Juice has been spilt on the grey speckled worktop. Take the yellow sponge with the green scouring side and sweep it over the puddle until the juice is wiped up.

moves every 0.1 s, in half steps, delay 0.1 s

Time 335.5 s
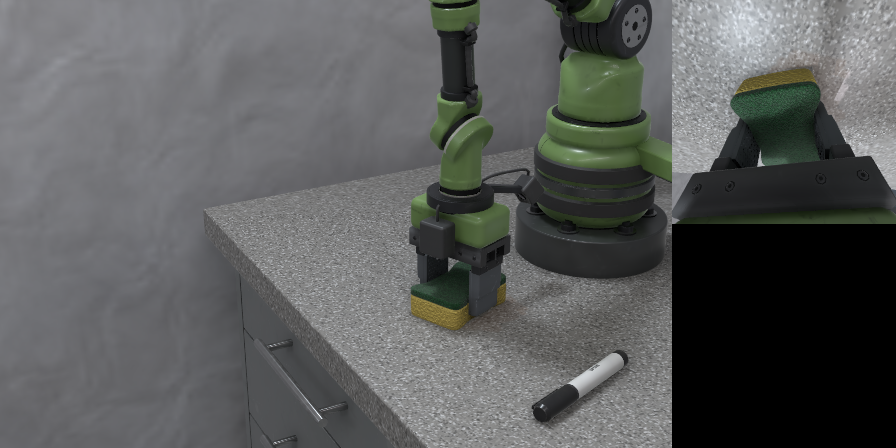C523 R530630499500600500573500432055

R441466552500504500500
R447450542
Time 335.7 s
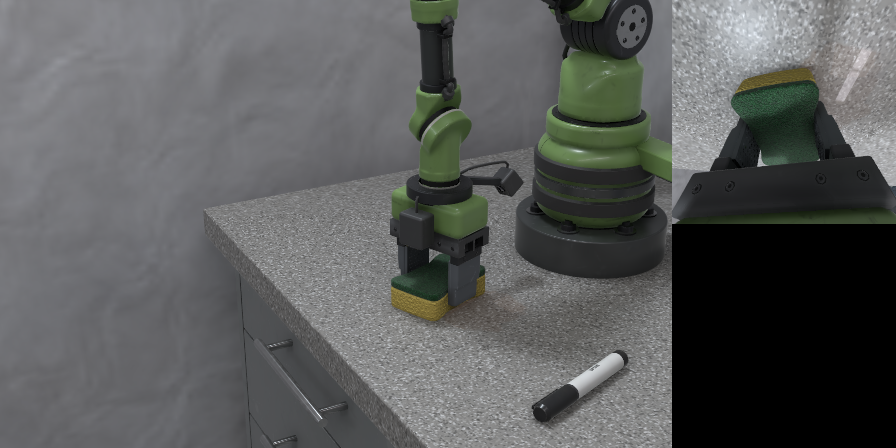C523 R525629504500600500573500431055

R453442535501504502500
R463452525500504500500
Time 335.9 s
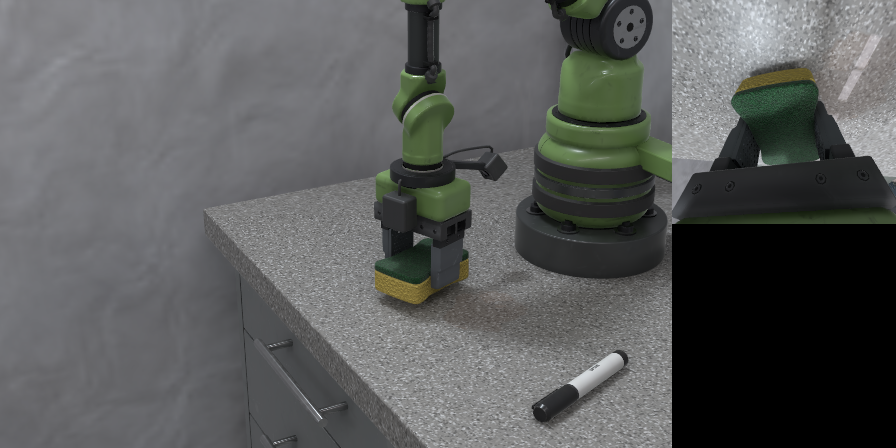C523 R521625507500600500572500431055

R480470517
R491486509
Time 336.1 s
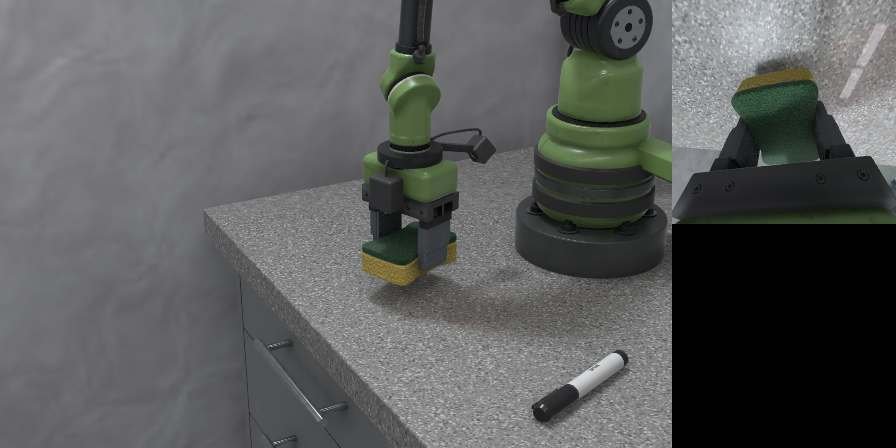C523 R518621509500600500571500430055

hold
R498498501
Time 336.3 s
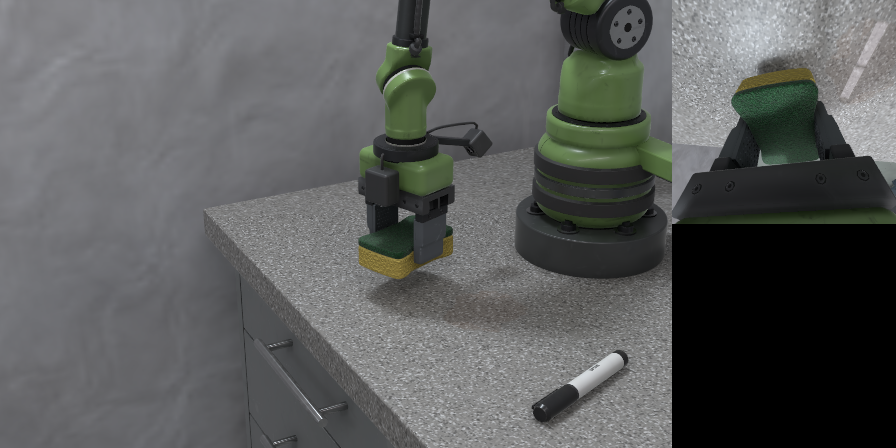C523 R517620510500600500571500429055

hold
hold
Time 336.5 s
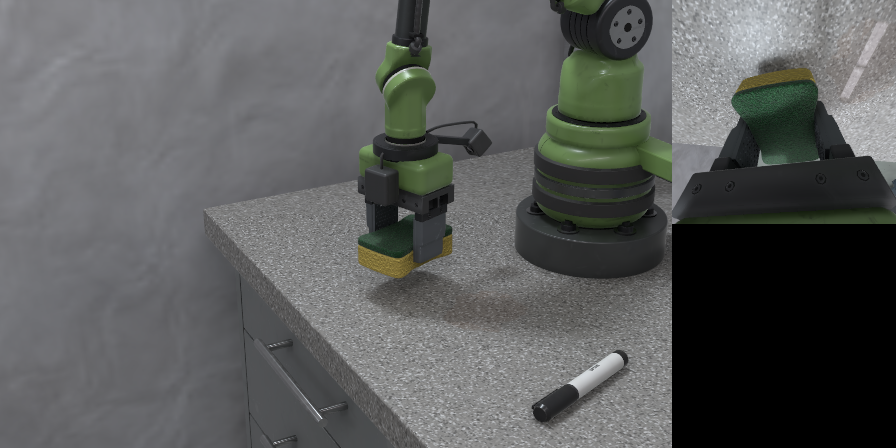C523 R517620510500600500571500429055

R480500514500508500500
R459500530500518500500
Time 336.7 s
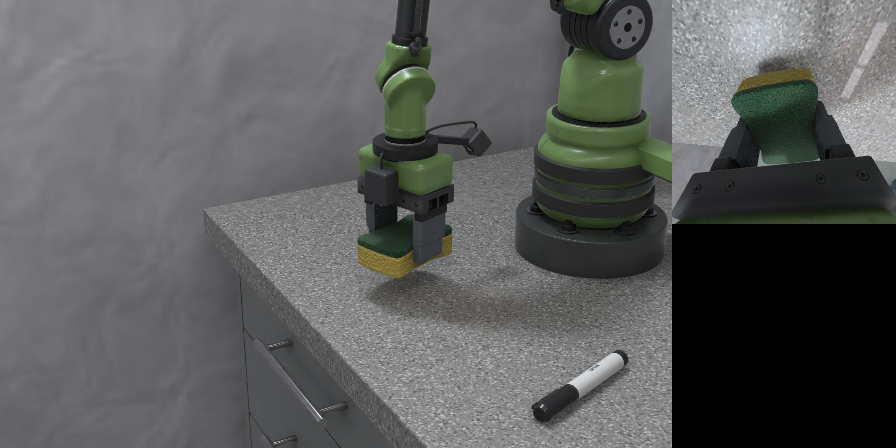C523 R517620510500600500571500429055

R435500549500530500500
R414500561500538500500
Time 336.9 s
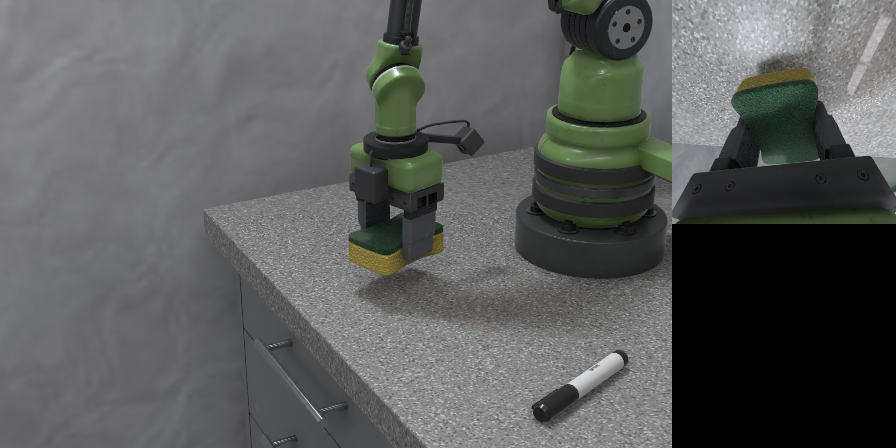C523 R513620513500600500567500426055

R404500571501542502500
R398500577501546502500
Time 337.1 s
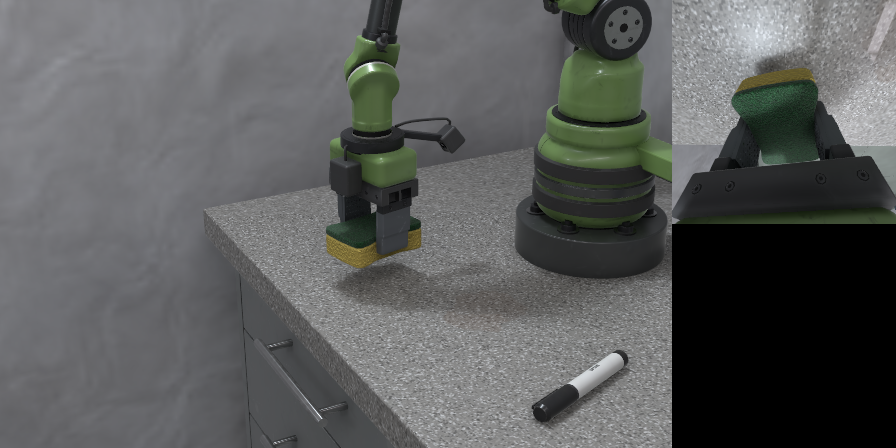C523 R506620517500600500559499419055

R397500579501546502500
R397500579500546500500
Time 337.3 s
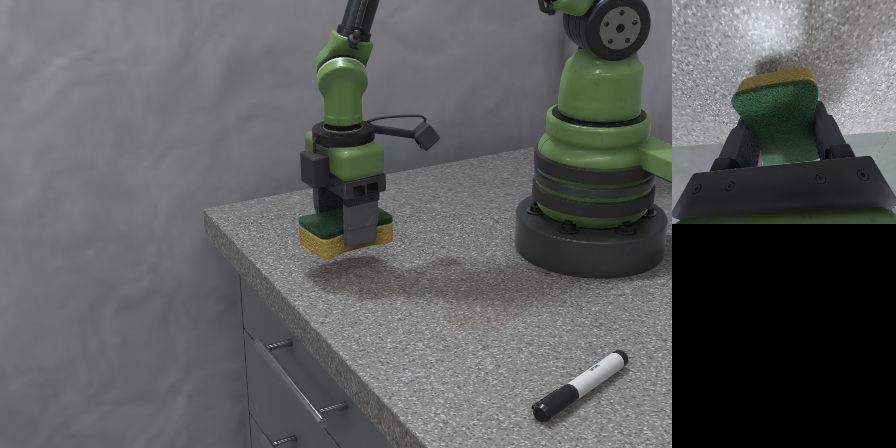C523 R498620523500600500548500412055

R405504573500544500500
R415510563501538502500
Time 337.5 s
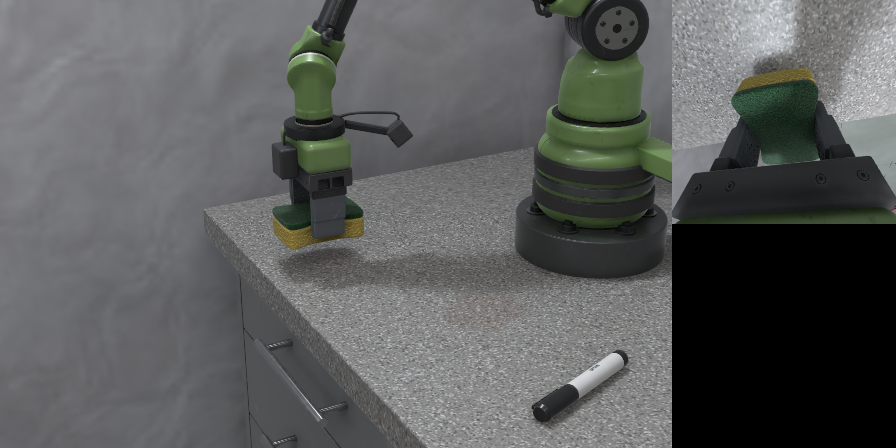C523 R490620530500600499537499407055

R437524548503528501500
R460538532503518501500
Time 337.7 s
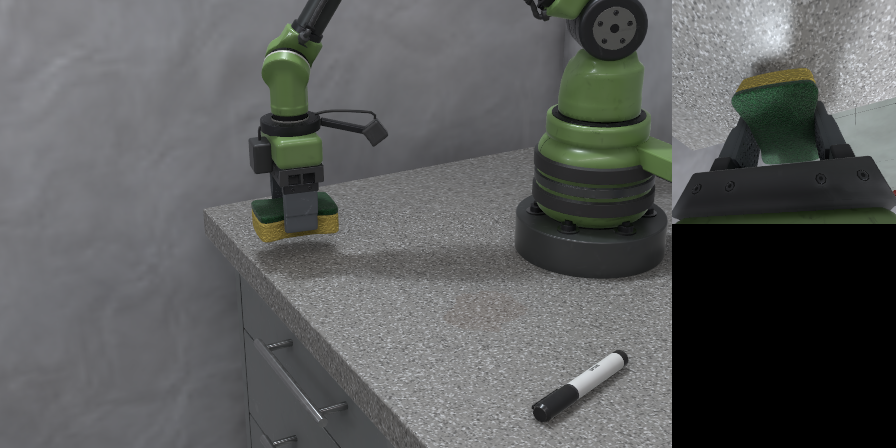C523 R483621535500600499527499404055

R479548515
R490548507
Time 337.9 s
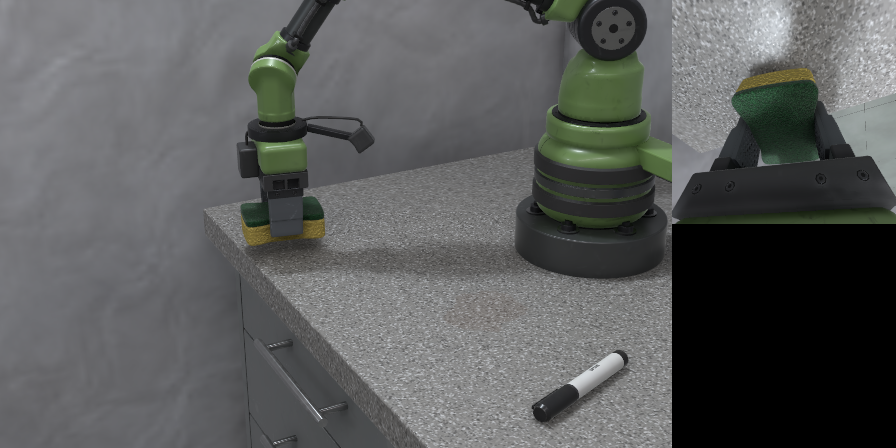C523 R480624537500600500522500402055

R495536503
R498520501
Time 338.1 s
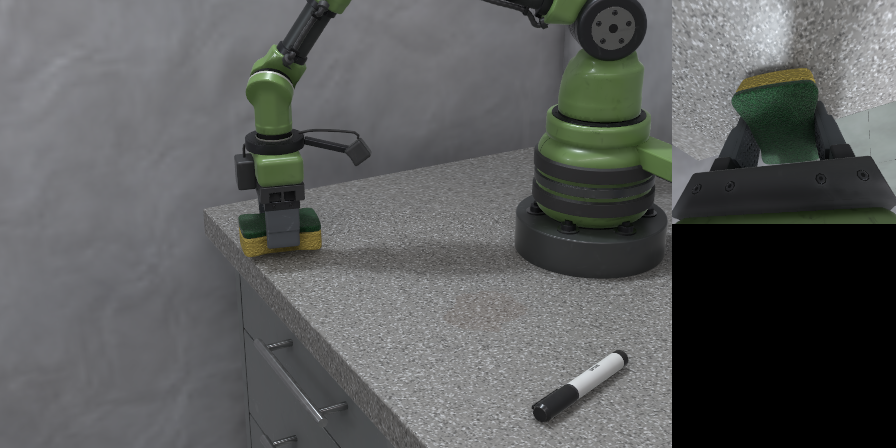C523 R480628537500600500521500402055

hold
hold
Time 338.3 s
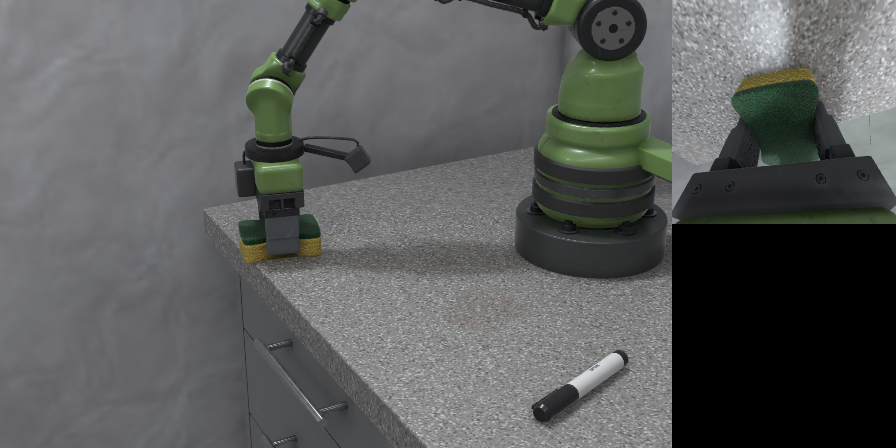C523 R480630538500600500521500402055

hold
R500500500500502500539
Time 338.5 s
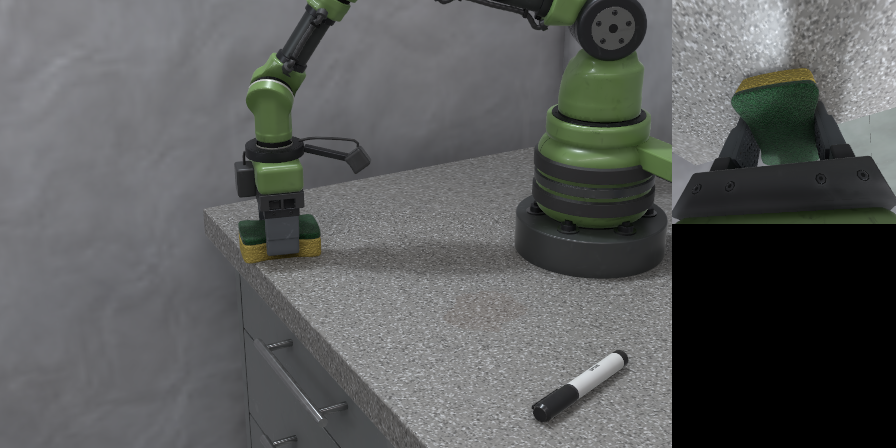C523 R480630538500600500521500402055

hold
hold
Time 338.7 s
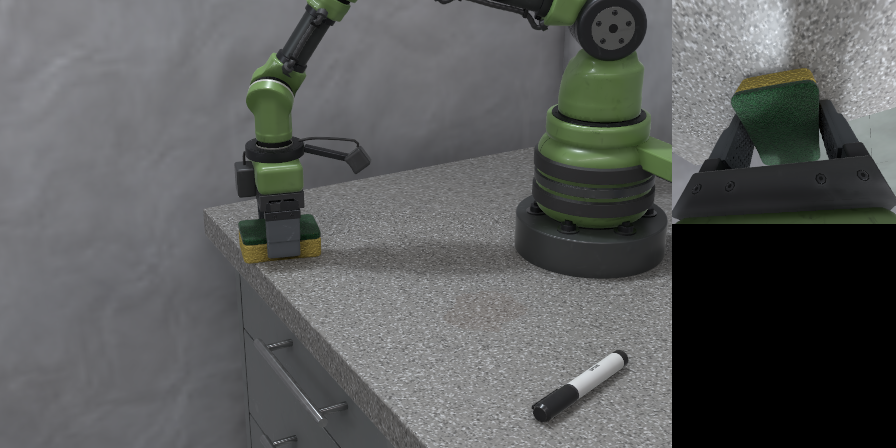C523 R480630538500600500521500402081

hold
R500490500
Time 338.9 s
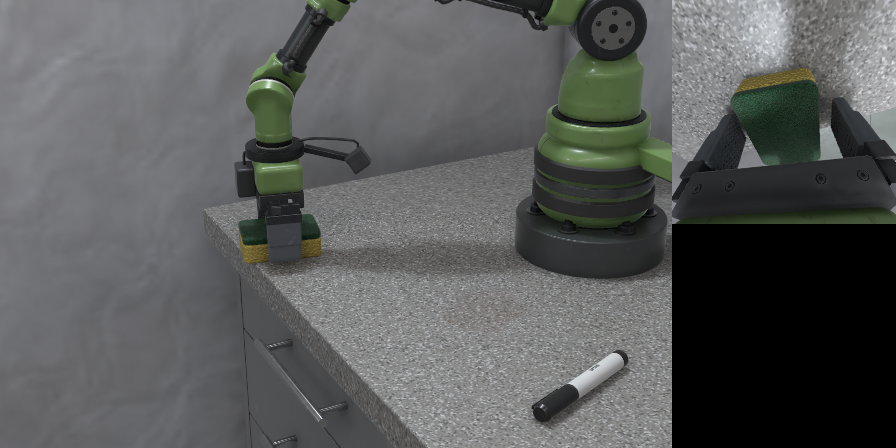C523 R480630538500600500520500402094

R500470500
R500444500
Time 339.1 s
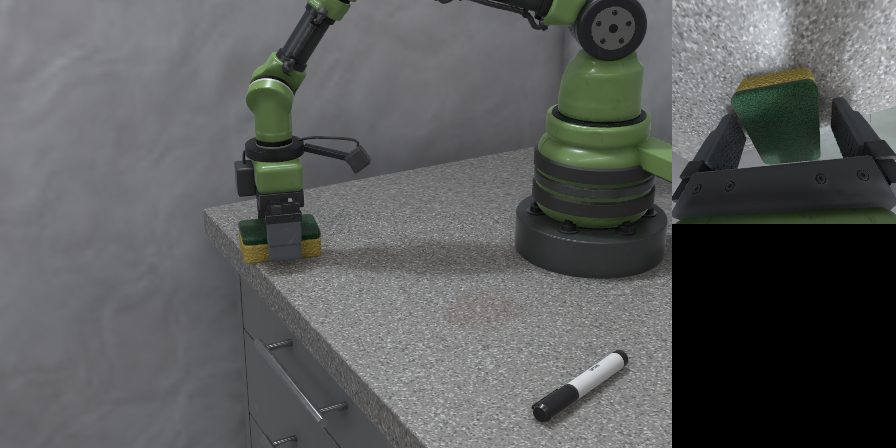C523 R480629538500600500520500402094

R500422500
R500406500
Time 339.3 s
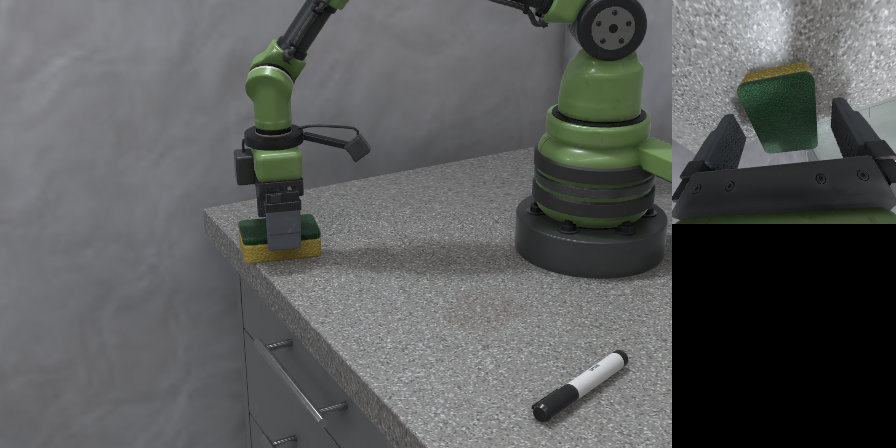C523 R479624538500600500520500402094

R500398500
R500404500
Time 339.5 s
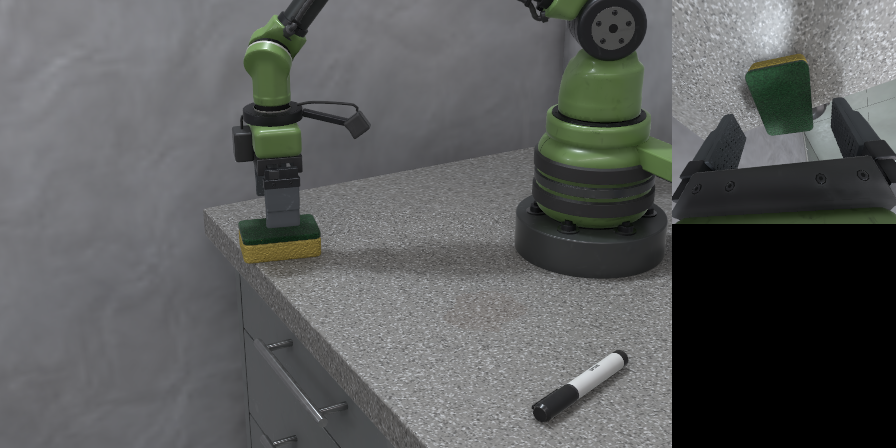C523 R479617538500600500520500402094

R502420499
R500444500
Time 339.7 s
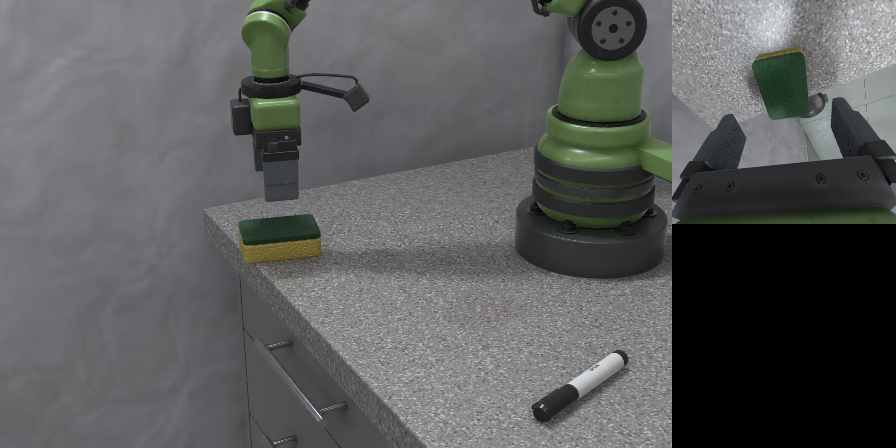C523 R479609538500600500520500402094

R500468500
hold
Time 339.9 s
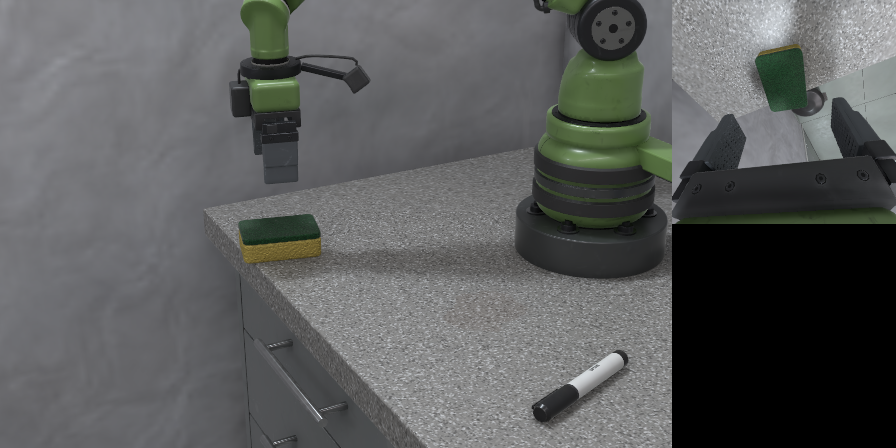C523 R480604537500600500520500402094

hold
hold
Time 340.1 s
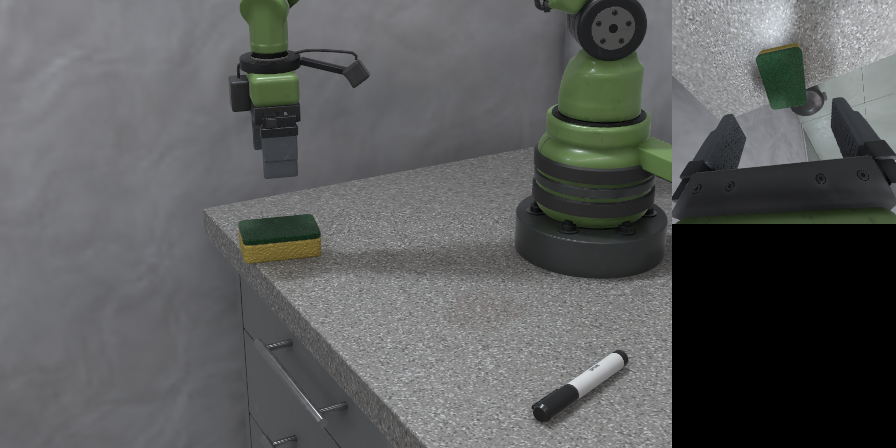C523 R479603538500600500520500402094

hold
hold
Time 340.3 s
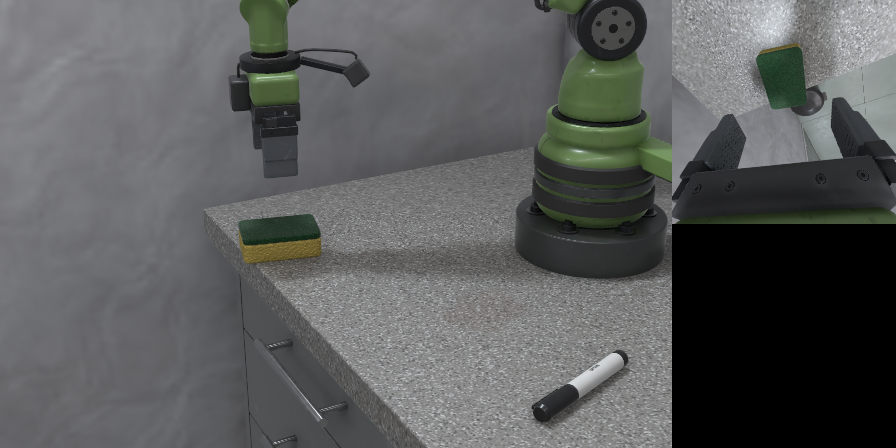C523 R479603538500600500520500402094

hold
hold
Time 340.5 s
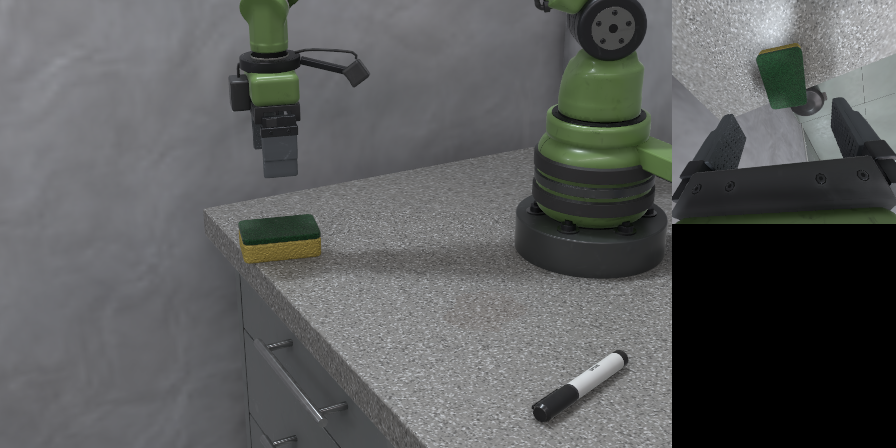C523 R479603538500600500520500402094

hold
hold
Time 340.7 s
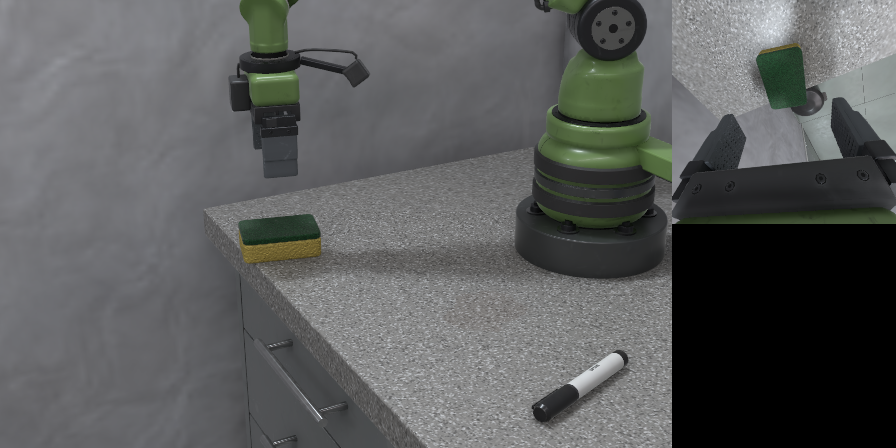C523 R479603538500600500520500402094

hold
hold
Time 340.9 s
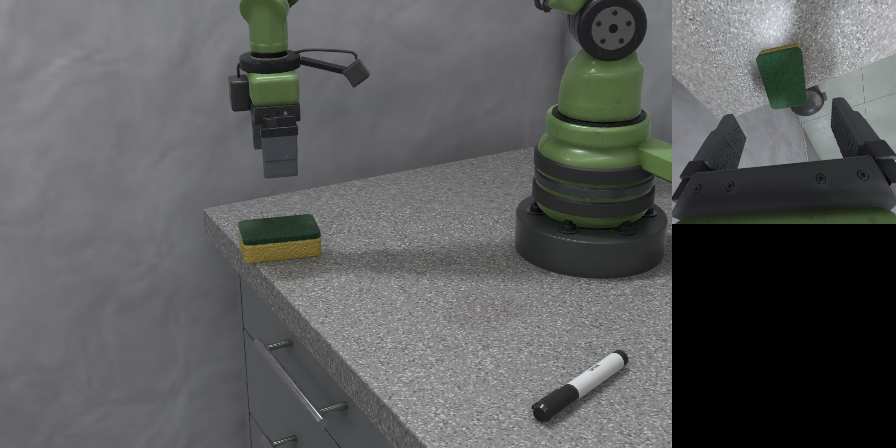C523 R479603538500600500520500402094

hold
hold
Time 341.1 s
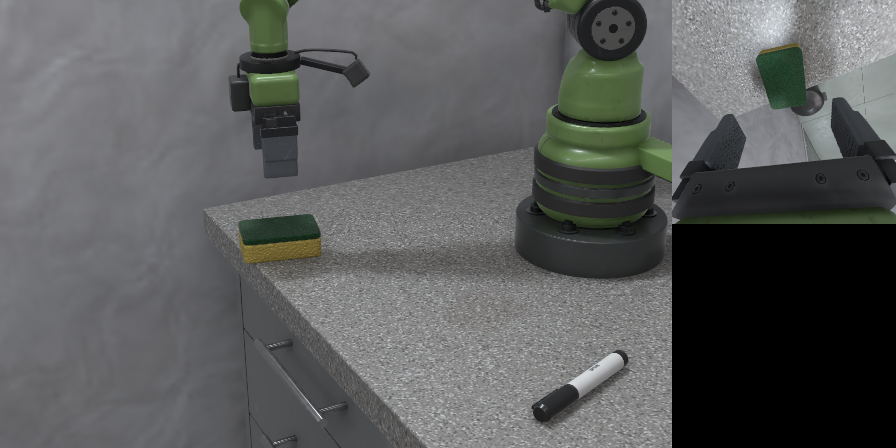C523 R479603538500600500520500402094

hold
hold
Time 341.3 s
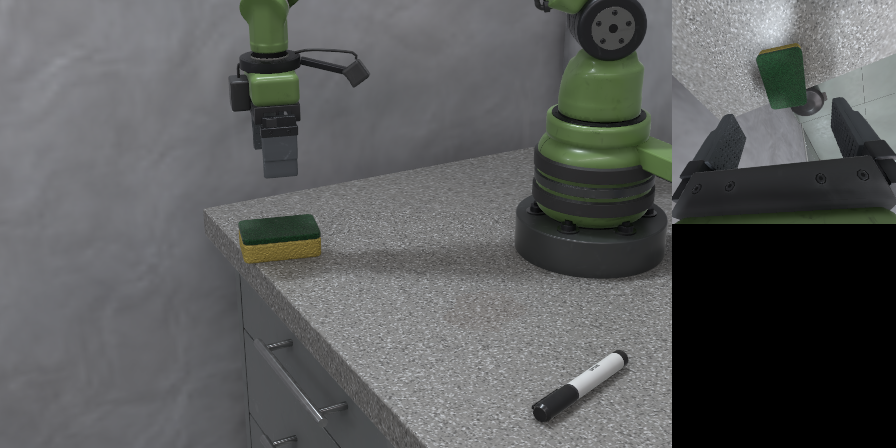C523 R479603538500600500520500402094

hold
hold
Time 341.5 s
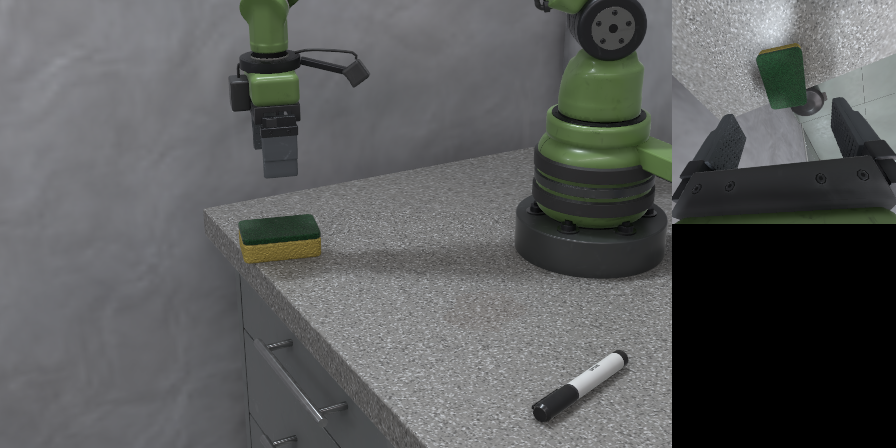C523 R479603538500600500520500402094

done
